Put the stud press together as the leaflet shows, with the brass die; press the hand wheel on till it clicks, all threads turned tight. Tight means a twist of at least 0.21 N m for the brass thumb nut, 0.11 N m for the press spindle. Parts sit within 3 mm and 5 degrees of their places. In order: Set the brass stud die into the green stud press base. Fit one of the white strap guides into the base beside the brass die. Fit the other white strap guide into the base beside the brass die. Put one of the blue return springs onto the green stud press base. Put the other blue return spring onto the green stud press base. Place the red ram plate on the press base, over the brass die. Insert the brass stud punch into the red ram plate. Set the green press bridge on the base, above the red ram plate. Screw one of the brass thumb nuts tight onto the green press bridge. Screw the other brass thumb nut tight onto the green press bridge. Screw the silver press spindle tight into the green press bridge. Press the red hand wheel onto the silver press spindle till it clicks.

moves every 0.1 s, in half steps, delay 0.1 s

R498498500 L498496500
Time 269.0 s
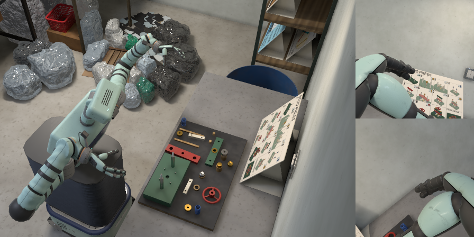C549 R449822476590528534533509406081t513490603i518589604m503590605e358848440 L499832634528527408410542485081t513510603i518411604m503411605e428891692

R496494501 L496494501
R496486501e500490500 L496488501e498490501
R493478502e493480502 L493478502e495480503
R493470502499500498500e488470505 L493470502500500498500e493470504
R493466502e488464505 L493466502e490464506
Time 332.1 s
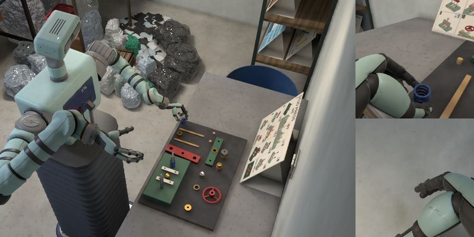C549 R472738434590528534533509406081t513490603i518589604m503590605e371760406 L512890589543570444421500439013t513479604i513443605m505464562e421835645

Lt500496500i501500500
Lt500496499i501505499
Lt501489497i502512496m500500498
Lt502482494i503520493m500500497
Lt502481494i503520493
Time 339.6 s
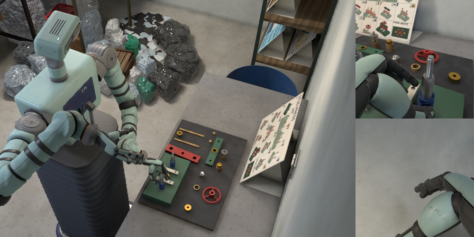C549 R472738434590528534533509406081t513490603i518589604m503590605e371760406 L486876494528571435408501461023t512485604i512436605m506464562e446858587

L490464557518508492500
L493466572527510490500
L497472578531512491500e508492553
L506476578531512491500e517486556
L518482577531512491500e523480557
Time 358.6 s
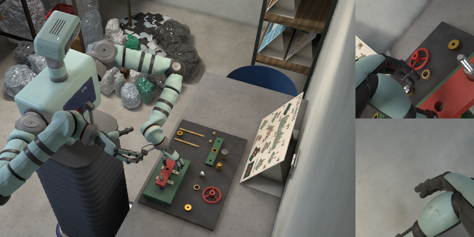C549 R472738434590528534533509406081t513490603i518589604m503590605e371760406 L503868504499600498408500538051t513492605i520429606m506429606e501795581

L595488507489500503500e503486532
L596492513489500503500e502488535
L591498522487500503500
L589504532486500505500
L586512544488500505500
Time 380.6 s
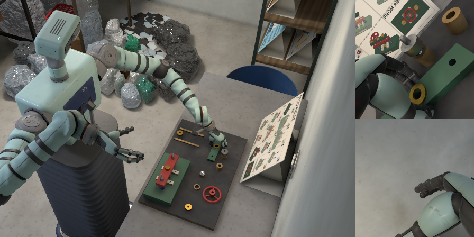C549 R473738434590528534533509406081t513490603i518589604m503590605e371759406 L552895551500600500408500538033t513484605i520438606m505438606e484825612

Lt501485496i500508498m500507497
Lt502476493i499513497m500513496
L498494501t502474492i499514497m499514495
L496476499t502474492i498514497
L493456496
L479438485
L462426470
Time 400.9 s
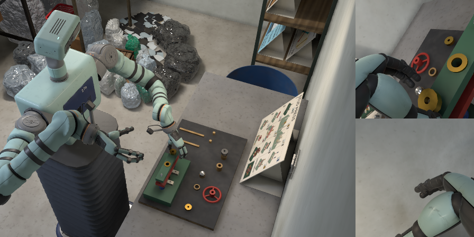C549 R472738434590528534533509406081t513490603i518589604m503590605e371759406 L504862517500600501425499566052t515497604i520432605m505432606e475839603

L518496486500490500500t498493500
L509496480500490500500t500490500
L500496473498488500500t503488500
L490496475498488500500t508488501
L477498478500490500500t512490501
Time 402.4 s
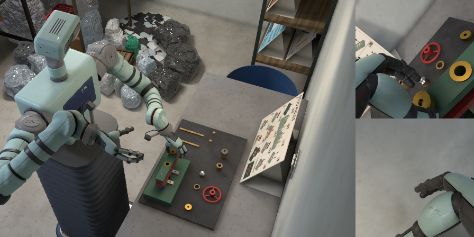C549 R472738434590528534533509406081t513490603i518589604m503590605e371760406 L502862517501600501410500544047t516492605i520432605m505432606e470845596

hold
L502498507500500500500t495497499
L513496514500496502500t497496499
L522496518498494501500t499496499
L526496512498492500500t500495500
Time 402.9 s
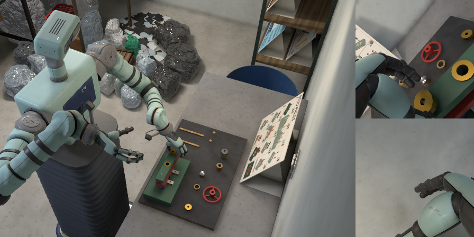C549 R472738434590528534533509406081t513490603i518589604m503590605e371759406 L504862518500600501409499542049t509493604i520432605m505432606e470844597

L526496502500492500500t501494500
L523496491500492500500t503495500
L514496483500492500500t504496500
L503498478500492500500t505497501
L492498475500492500500t506499501
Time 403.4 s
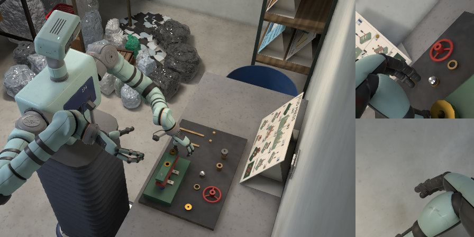C549 R473738434590528534533509406081t513490603i518589604m503590605e371759406 L510862517499600500406499535043t508487604i520432605m505432606e472844592

L480498479500492500500t507501501
L473500485500490498500t508505501
L468500496500490498500t507510501
L469500511498492500500t504513501
L474498522498492500500t500514501
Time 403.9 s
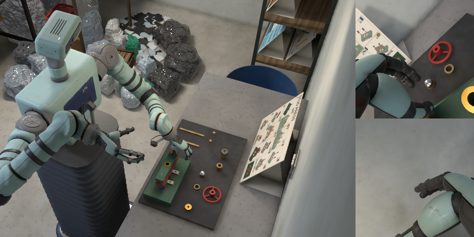C549 R473738434590528534533509406081t513490603i518589604m503590605e371759406 L507862513499600501404499527036t516480604i520432605m505432606e469846587

L484498531500492500500t497512500
L498500533500492500500t495509500
L509500529500492500500t495504499
L518498521500492500500t495501500
L523498514500492500500t497496500
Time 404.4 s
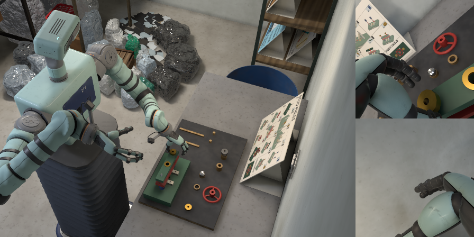C549 R472738434590528534533509406081t513490603i518589604m503590605e371759406 L504862520500600500402500519052t515497604i520432605m505432606e465849591

L524498502502492500500t498493500
L520496493500492500500t500491500
L514496483500490498500t502490500e513494479
L508496477500490498500t506490500e509496471
L496496474500492500500t509492501
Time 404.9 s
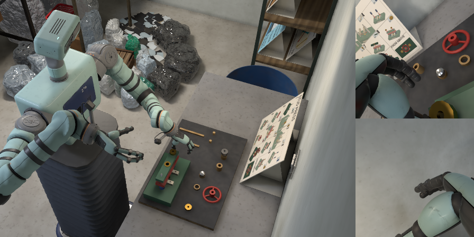C549 R472738434590528534533509406081t513490603i518589604m503590605e371760406 L510862519500600501401500511046t505491604i520432605m505432606e467848586

L484498473500492500500t511497501
L474498481498490500500t511502501
L466500494498490500500t509507501
L467500508500492498500t505511501
L472498520500492498500t501512501
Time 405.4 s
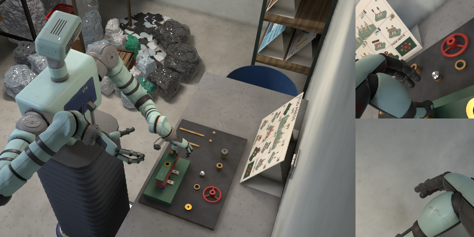C549 R473738433590528534533509406081t513490603i518589604m503590605e371759406 L507862515499600500400499504035t517479604i520432605m505432606e463850581

L483498529500492500500t497512501
L496498534500492500500t495510500
L509500531500492500500t494507500
L519498525502492500500t493502500e506498510
L523498516502492500500t492497500e514494503
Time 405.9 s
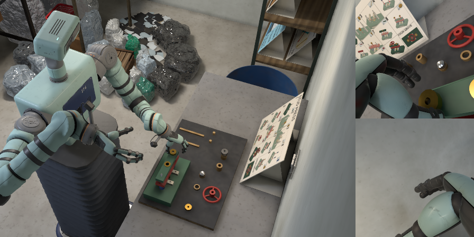C549 R472738434590528534533509406081t513490603i518589604m503590605e371760406 L504862521500600500400500496053t520497604i520432605m505432606e458853582

L527498507500492500500t492493500
L524498494500492500500t495490500
L518498484500490500500t500488500
L510498478498490500500t505488501
L498498473499490498500t509490501
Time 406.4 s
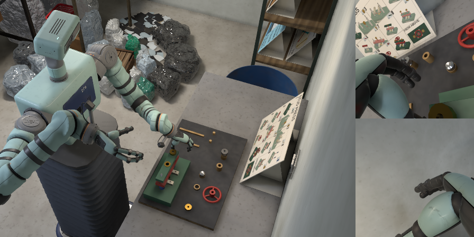C549 R472738434590528534533509406081t513490603i518589604m503590605e371760406 L510862521499600501401499487049t502493603i520432605m505432606e460852579

L486498474500492498500t513494501
L475498477500492500500t514500501
L468498488500490500500t514508502
L466500504500490500500t510513502
L469500517498492500500t505517502
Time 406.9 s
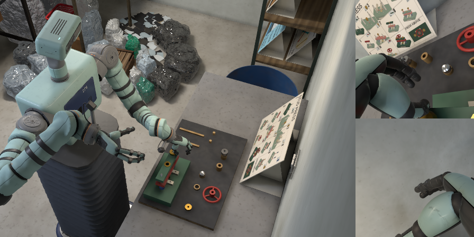C549 R473738434589528534533509406081t513490603i518589604m503590605e371760406 L507862517499600501402499480030t515475602i520432605m505432606e456853572

L477500527500492498500t498520502
L490500534500492498500t493520502e488506514
L502500535500492500500t487521502e498502516
L509500531502494500500t482520502
L514500526502494500500t476518501
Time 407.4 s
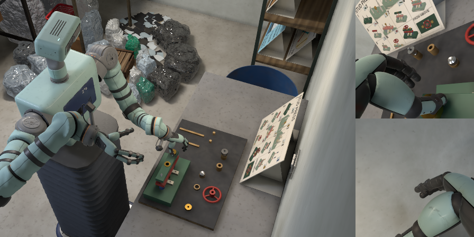C549 R473738433590528534533509406081t513490603i518589604m503590605e371759406 L505862521500600500404500471042t535486602i520432605m505432606e451855573

L517498516500494500500t472512500
L517498506500496498500t469506500
L513498497500496498500t469499500
L506498491500496500500t471493500
L497500487502496500500t474489500
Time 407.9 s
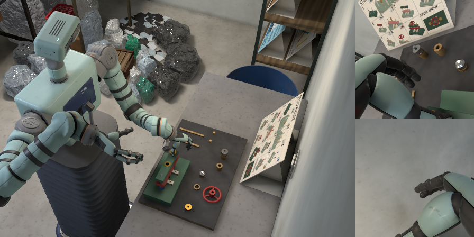C549 R472738433590528534533509406081t513490603i518589604m503590605e371759406 L509862521499600500408499462061t523506603i520432605m505432606e453853569

L487500486500496498500t475486498
L479500495500496498500t479485498e490502489
L472500504500496500500t482487497e486506497
L471500516500494500500t483490497e483508502
L472500524502494499500t483495497e484508508
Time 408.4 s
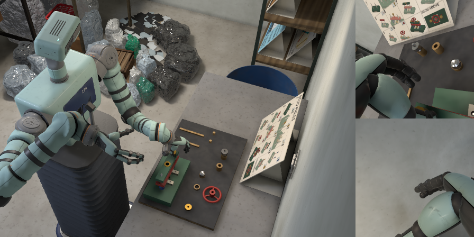C549 R473739433590528534533510406081t513490603i518589604m503590605e371759406 L506862517499600499410499456045t513489604i520432605m505432606e450853564

L469500519e484506506
L467498510t478501497e487504503
L478496505t486498497
Lt508503502
Lt514504503
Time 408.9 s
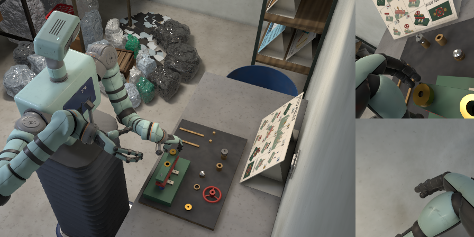C549 R471738435590528534533509406081t513490603i518589604m503590605e371759406 L499862520500600500412500453042t496486601i520432605m505432606e446855565

Lt515503503
hold
hold
L496496507
hold
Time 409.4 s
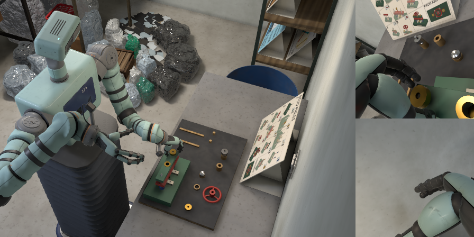C549 R472738433590528534533509406081t513490603i518589604m503590605e371759406 L500862518500600501411500454045t512490605i520432605m505432606e446855564

hold
hold
hold
hold
Lt501495500i500505500m500505500
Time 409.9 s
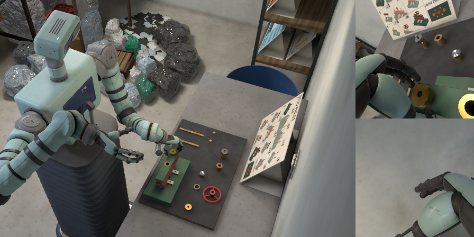C549 R472738434590528534533509406081t513490603i518589604m503590605e371759406 L500862519500600501411500454045t512490605i520432605m505432606e446855564

hold
Lt501495500i500505500m500505500
Lt500496500i500505500m500505500
Lt500496500i500505500m500505500
Lt500496500i500505500m500505500
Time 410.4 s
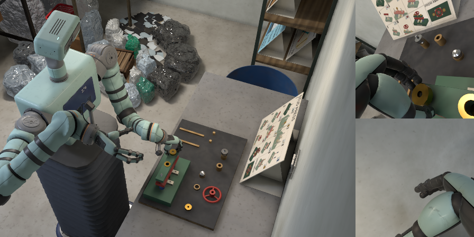C549 R472738434590528534533509406081t513490603i518589604m503590605e371759406 L499862519500600501411500454034t513484605i520437605m505438606e446855565

Lt500496500i500505500m500506500
Lt500495500i500505500m500506500
Lt500495500i500505500m500506500
Lt500497499i500501500m500502499
Lt501489497i499505498m500505497
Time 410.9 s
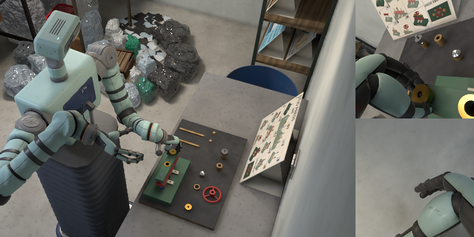C549 R472738434590528534533509406081t513490603i518589604m503590605e371759406 L500862519500600501411500454024t513480605i520444606m505445606e446855565

Lt502481494i499508497m500508496
L499496504498520500500t502479494i498509497m500509496
L501496502498556500500i499510497m500510496e553500579
L501496502498580500500
L500496502498588501500t499480494i499511497
L500496500498590501500m500507497e604436622
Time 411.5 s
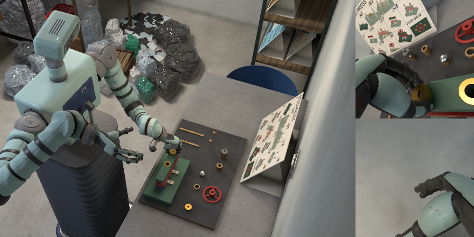C549 R472738434590528534533509406081t513490603i518589604m503590605e371759406 L500863519501600500401501487021t517479604i520444605m505447605e456854579

L499496498500590502500t493480494
L497494497500570500500
L497494497498536500500t489481493m501504498
Lt487481493i499513496m501503499
hold
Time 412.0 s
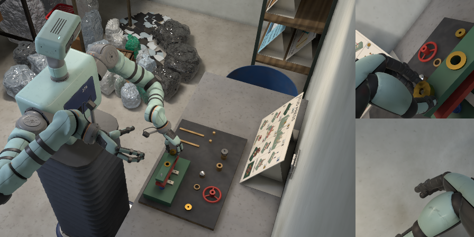C549 R473738434589528534533509406081t513490603i518589604m503590605e371760406 L500863520500600500413500549018t523477604i520443605m504450604e474840603

Lt485481493
L495494495500526502500
L495494495500566502500
L495494497498572500500
L493494494496540499500t489482493
